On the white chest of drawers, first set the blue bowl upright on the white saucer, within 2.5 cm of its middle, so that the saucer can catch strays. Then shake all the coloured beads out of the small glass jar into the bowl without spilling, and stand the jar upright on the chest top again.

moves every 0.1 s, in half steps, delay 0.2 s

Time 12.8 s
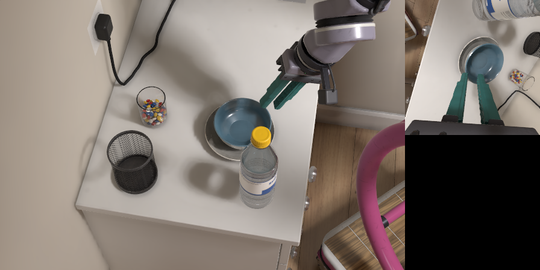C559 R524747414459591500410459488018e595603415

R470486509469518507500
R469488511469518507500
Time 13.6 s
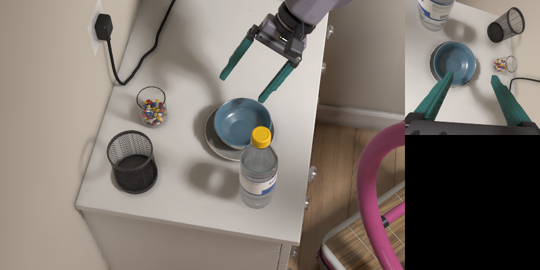C559 R511742419446580474417455534072e591608458

R471496512469518507500
R472496510470518509500
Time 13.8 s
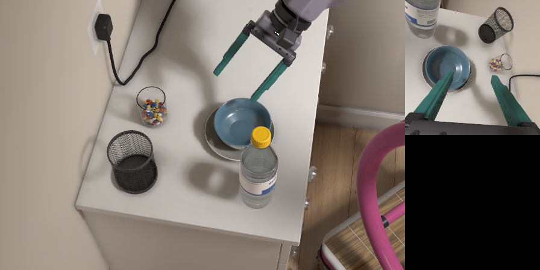C559 R507741420442575468421458545072e590613468

R469498511470520509500
R468500510469520507500
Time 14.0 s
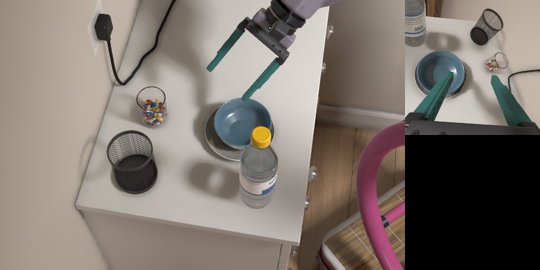C559 R504741422438570464426462555072e590618477

R469500511469518507500
R469502511470518509500
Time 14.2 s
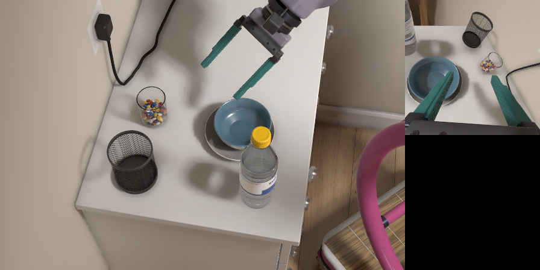C559 R500741423433563462432466565072e590624485

R468502510470520509500e499574556
R466504510469520507500e497578549
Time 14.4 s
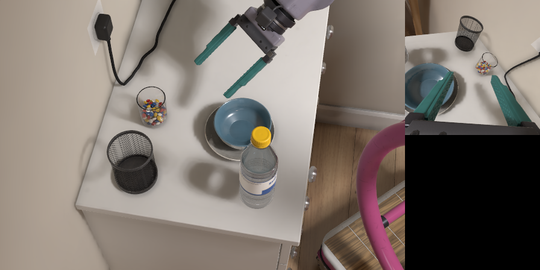C559 R497741424429557460437473573072e590632493

R466508510471518508500e499584549
R468510510473516508500e498586542
